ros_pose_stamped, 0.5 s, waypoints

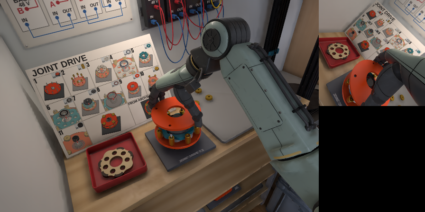R 538 56 129, 0 0 -100, 93 38 0, 115, tips 19 -22 142, 27 134 144, 5 135 146, -16 130 144. Base. Camera 155 265 504, 72 -31 -62, -48 -87 -11
pose: {position: {x: 0.5379, y: 0.0559, z: 0.1289}, orientation: {x: 0.559, y: 0.829, z: -0.001, w: 0.000}}
gripper: {position: 0.1152}
thumb: {thumb_x: 0.0195, thumb_y: -0.0224, thumb_z: 0.1421}
index: {index_x: 0.0274, index_y: 0.1339, index_z: 0.1443}
middle: {middle_x: 0.0055, middle_y: 0.1345, middle_z: 0.1457}
ring: {ring_x: -0.0159, ring_y: 0.1296, ring_z: 0.1439}
base: {forward: 0.0000, left: 0.0000, turn_left: 0.000}

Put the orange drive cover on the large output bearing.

pose: {position: {x: 0.5380, y: 0.0552, z: 0.1155}, orientation: {x: 0.559, y: 0.829, z: -0.001, w: 0.000}}
thumb: {thumb_x: 0.0164, thumb_y: -0.0119, thumb_z: 0.1443}
index: {index_x: 0.0265, index_y: 0.1210, index_z: 0.1484}
middle: {middle_x: 0.0052, middle_y: 0.1263, middle_z: 0.1467}
ring: {ring_x: -0.0158, ring_y: 0.1248, ring_z: 0.1453}
base: {forward: 0.0001, left: 0.0000, turn_left: 0.000}
